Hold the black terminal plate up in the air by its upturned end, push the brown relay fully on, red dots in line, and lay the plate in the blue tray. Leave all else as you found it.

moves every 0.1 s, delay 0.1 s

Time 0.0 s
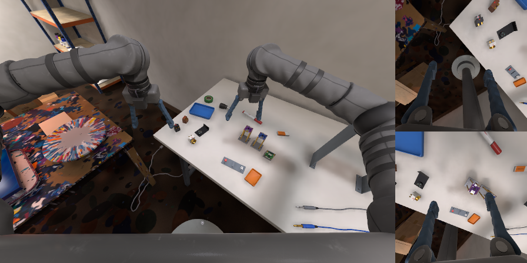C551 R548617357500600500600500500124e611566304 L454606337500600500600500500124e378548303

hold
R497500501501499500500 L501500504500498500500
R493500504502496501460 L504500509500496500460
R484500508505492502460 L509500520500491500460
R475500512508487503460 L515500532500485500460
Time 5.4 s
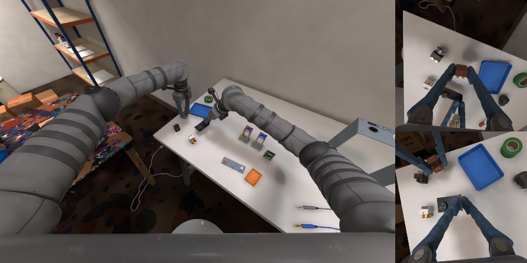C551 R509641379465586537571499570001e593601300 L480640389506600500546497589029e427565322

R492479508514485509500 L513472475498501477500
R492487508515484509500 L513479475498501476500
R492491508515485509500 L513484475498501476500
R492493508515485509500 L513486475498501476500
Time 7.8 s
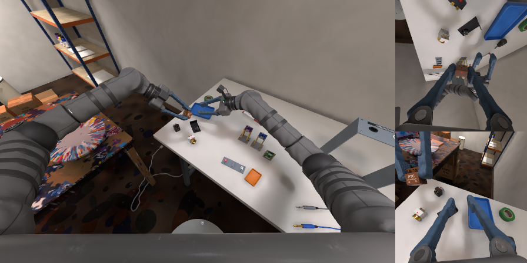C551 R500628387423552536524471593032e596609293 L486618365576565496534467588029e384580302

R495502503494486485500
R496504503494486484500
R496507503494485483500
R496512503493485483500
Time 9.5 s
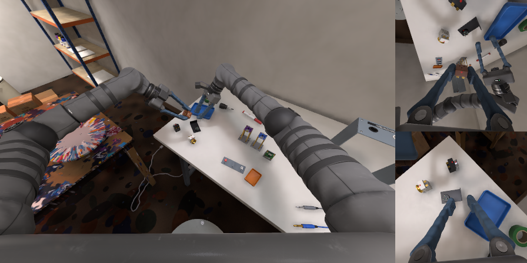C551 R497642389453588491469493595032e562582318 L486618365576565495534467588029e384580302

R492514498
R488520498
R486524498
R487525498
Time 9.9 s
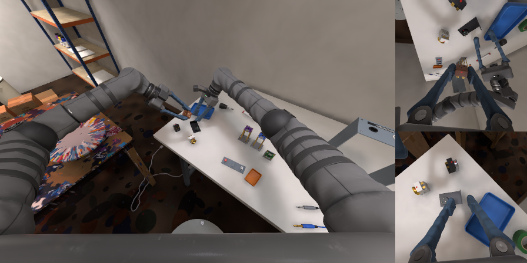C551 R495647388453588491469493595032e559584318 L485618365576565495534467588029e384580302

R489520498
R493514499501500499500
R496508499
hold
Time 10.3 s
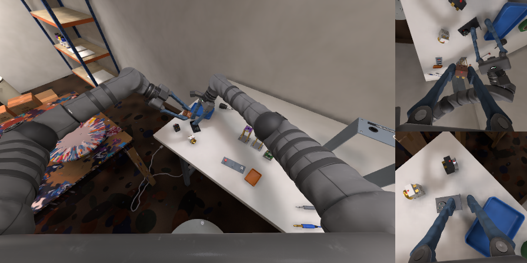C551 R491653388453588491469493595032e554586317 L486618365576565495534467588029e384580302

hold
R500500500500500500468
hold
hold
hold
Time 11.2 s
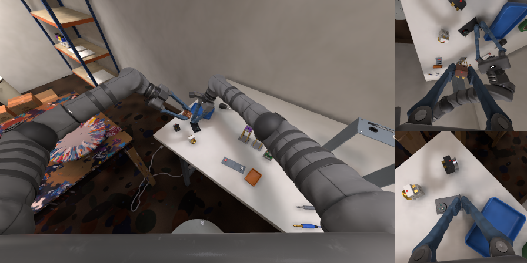C551 R491654387454588491469493595001e554586317 L486618365576565495534467588029e384580302

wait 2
R500495501 L501500500
R500488501 L503501501500500499500
R500476500500501501500 L505502501500500498500
R501466500501501502500 L507503501
R503458500502504506500 L509504501500500498500
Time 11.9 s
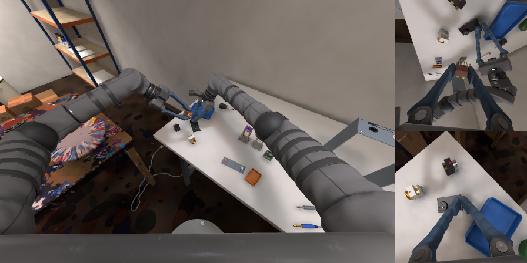C551 R491650388454588492469493595001e555586317 L486618365577564495534466588029e384580303

R505456500504507511500e546504495 L510505502500500497500
R507462499505510515500 L511505502500500497500
R508470499506511518500 L511504502500499497500
R509480499507512520500 L510504501500499497500
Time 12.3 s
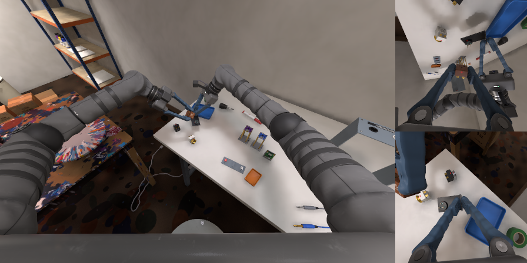C551 R492636388445584500478485596001e570587316 L490620365578562495533465588029e386583303

R510486500507512521500 L510505501500499497500
R510491500507513521500 L510505501500500497500
R510492500508513520500 L511505502500500497500
R510492500508513520500 L510505503500500497500
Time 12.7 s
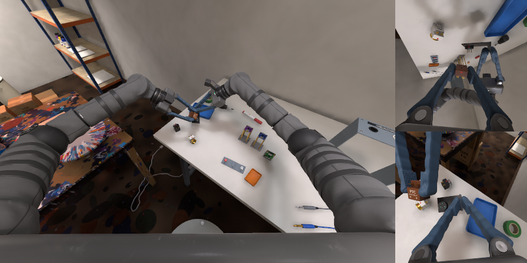C551 R495631388428568516497474597001e585597307 L493621366581559496531465588029e388585303

R510492500508513519500 L511506503
R509493500506511517500 L511508506500500498500
R508495500505509513500 L511510509
R505496500503505508500 L510513513
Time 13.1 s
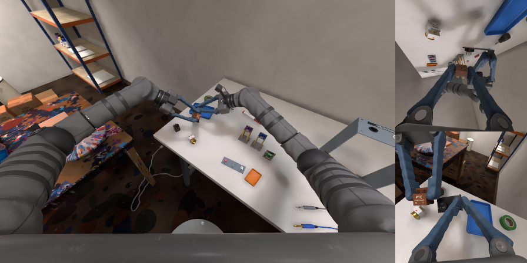C551 R498628387419549533518467593001e593609295 L497623367582557496530464588029e391587304

R502498500502503504500 L509514514501499499500
R500499500501501502500 L507512512
L505509509
L502505505500500500500
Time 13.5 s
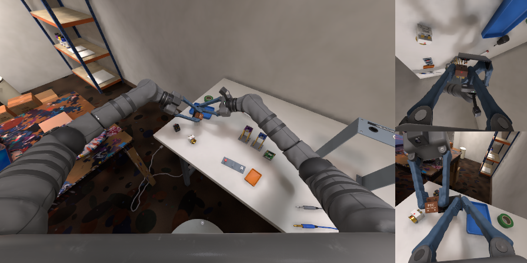C551 R500627387417542538525466591001e594612291 L500628371583556496529463588029e397590306

hold
hold
hold
L500500500499498500500
L499501501498497499500
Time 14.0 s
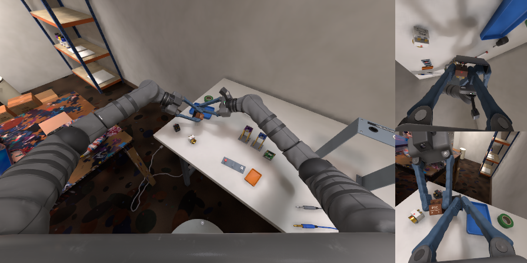C551 R500627387417541538525466591001e594613290 L501629372583556496529463588029e399590307

hold
L499502502
L498502502502503500500
L496503502504507501500
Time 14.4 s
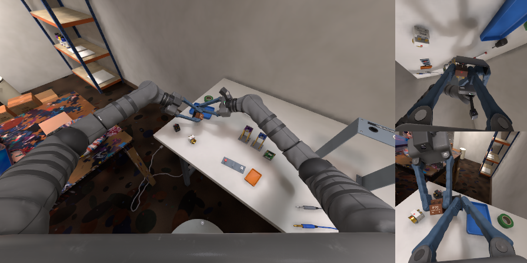C551 R500627387417541538525466591001e594613290 L500629373584555497526464590029e398591306

L493504502507511502500
L492505503509514503500
L491505504510516504500
L492505504510516504500
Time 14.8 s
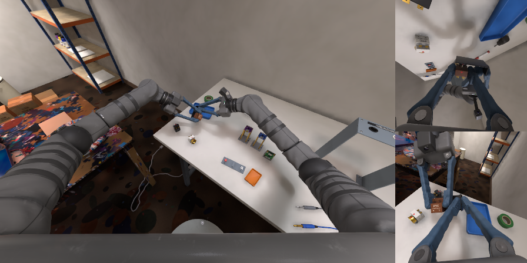C551 R500627387417541538525465590001e594613290 L498630373582557492537459583029e401590308

L493504504508513504500
L496503503505508502500
L500501500500499500500
L504498498495492499500
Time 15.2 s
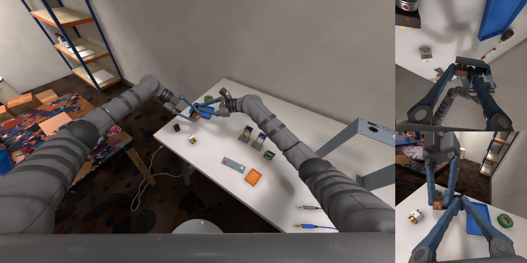C551 R500627388417541539525465590002e594613290 L496632375578561484551453572029e406588311

L507496496491485497500
L509495496489483496500
L508495496490483496500
L507495497491486497500
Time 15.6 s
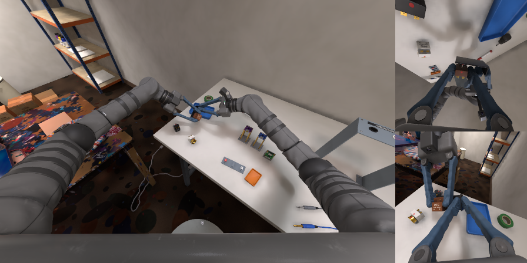C551 R500627387417541538525466591002e594613290 L498631374581558491539458582029e402590308

L505497498494491498500
hold
hold
hold
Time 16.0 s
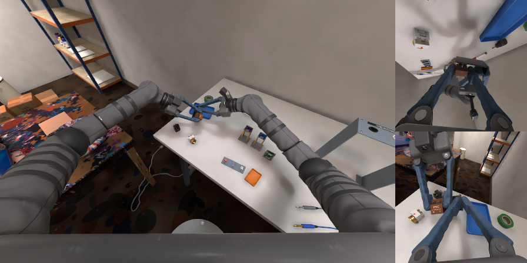C551 R500627387417541538525466591001e594612290 L500630373583555497527464589029e398591306

L501500500500500500511
hold
hold
hold
hold
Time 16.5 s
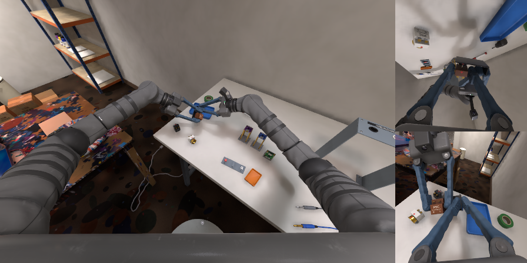C551 R500627388417541538525466591001e594612290 L500630373583555497527464589039e398591306

hold
L498498501
L490494501
L481489502501500500523
L474488504503502500500
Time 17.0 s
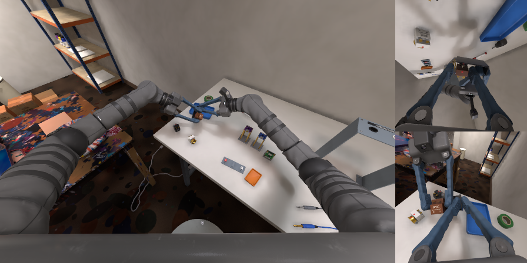C551 R500627387417541538525466591001e594612291 L498629373583555497527464589040e398591306

L473492505508506500500
L481496504521515499500
L490499502535524498500
L497500500545530498500
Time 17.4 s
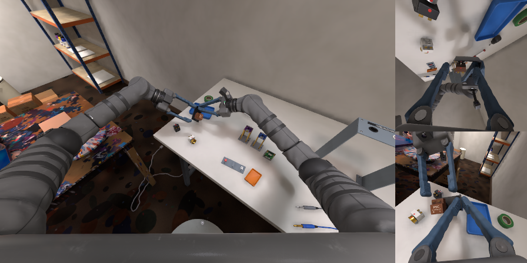C551 R500627387417541538525466591001e594613290 L490626375584555497536451579063e394590305

L500500500549532498500
L500501500550533499500
L500501500550533499500
L500500500550533499500
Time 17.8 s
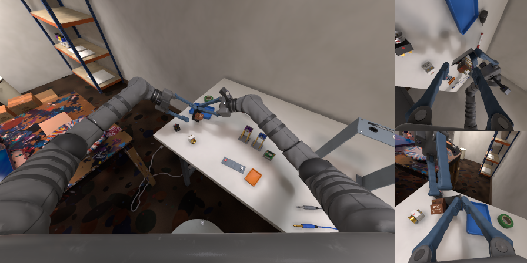C551 R500627387417541538525466591001e594613290 L490626375583555496554419522063e396595303

L502501500548532498500
L507504500537525499500
L512509499524516499500
L517511499512508500500
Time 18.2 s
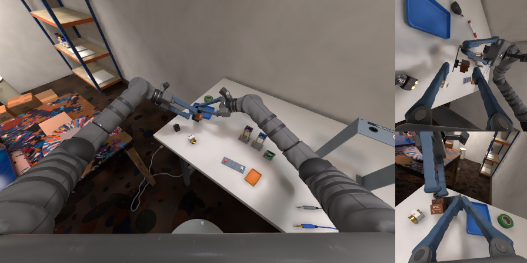C551 R500627387417541538525466591001e594613290 L491627375583555496549422461063e400599302

L518512499
L517511499
L513509500500500500460
L507505500500500499460
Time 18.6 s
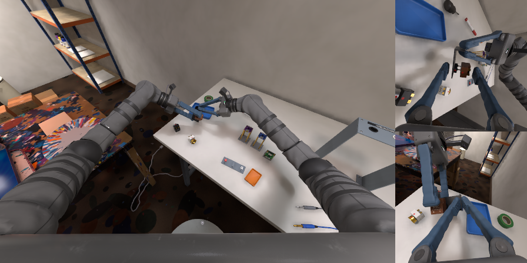C551 R500627387417541538525466591001e594612290 L497631374583555496547425453063e404602303

L503503500500500499460
hold
L499501501500500501460
L500500501500500501460
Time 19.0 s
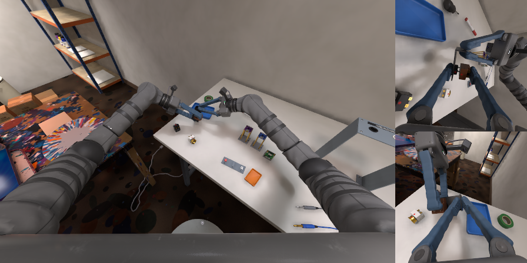C551 R500627387417541538525466591001e594613290 L498632374584555496547425453038e406603303

L500500500500500500500
L500500500499501498500
L499500500499501497500
L500500501501500501500
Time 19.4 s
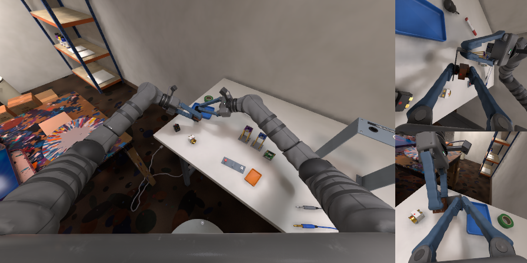C551 R500627387417541538525466591001e594613290 L498632375584554495546424454036e406603303

L500499500502498505500
L500500500502499503500
L500499500500500499508
hold
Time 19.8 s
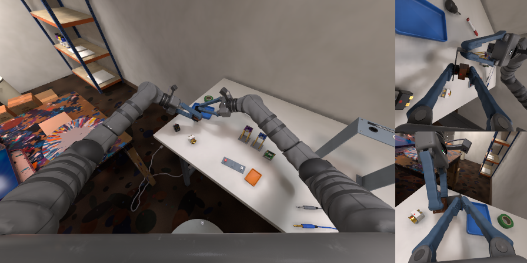C551 R500627387417541538525466591001e594613290 L498632375582556497549426453036e405602303

hold
L500499500500500500500
hold
hold
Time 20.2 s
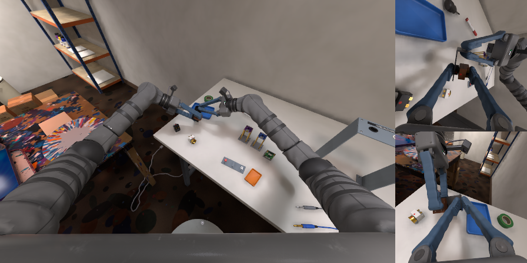C551 R500627387417541538525466591001e594612290 L498632375583555496547425454037e406603303

hold
hold
hold
L500500500500500500515
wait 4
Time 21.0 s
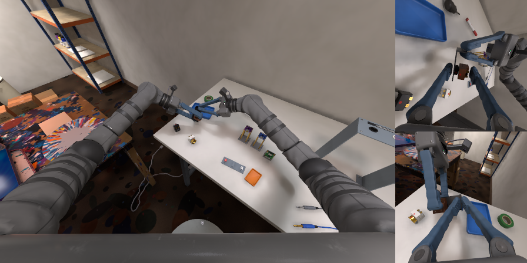C551 R500627387417541538525466591001e594613290 L498632375583555496548425454052e406603303

hold
L497498500
L492495500
L481488501
R500500501499501500500 L468479501
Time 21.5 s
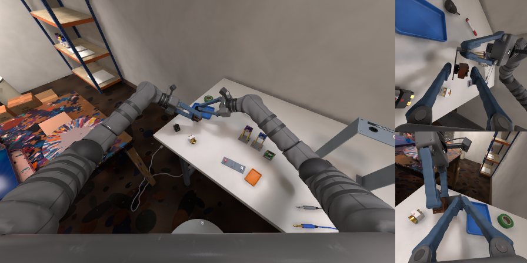C551 R500627387417541538525466591001e594613290 L496631375583555496548425454052e405602303

R501500504497504500500 L457471501
R503500508495508499500 L450467501
R504500512493513498500 L456471501500501500500
R506501516490517497500 L469479501
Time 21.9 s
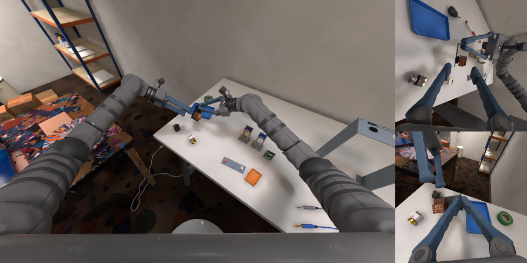C551 R500627389420543541530469590001e594612291 L482622375583555497548425454052e397598301

R506501518489519497500 L484489500
R507500520488520498500
R507501519488521498500
R507500520488521497500
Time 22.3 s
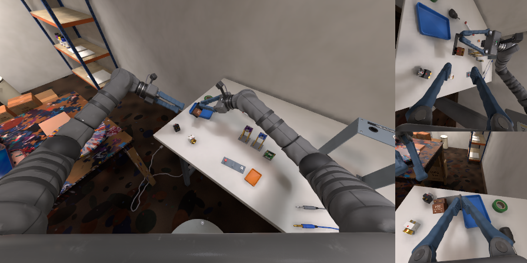C551 R502628395432552552549479585001e594609294 L476617375583555496547425453052e392594301

R507501519487521497500
R507502519487521497500
R508505519487521497500
R507508518488521497500
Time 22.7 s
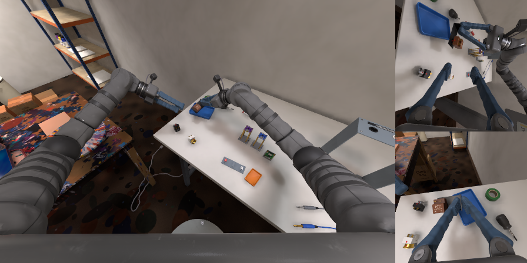C551 R505628402447562558568490573001e589607298 L476618375583555496547425453052e392594301

R507512518488521497500
R507514518488522497500
R507514518488521497500
R507514518488521497500
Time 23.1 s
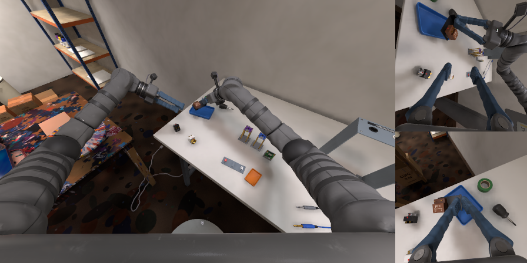C551 R507633408464572559584496555001e581604304 L476618375583555496547425453052e392594301

R507514515488521497500
R505514512488521497500
R504514508488521497500
R503513504488520497500
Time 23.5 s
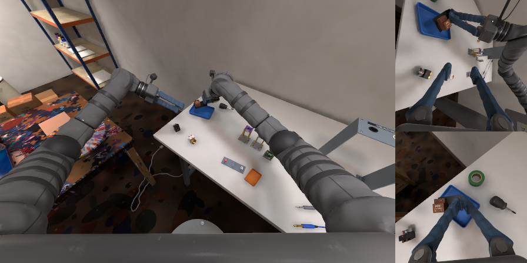C551 R510638414481581555595500532001e570600309 L476618375583555496547425453052e392594301

R502511501490517498500
R501508499492513498500
R501505499495508499500
hold
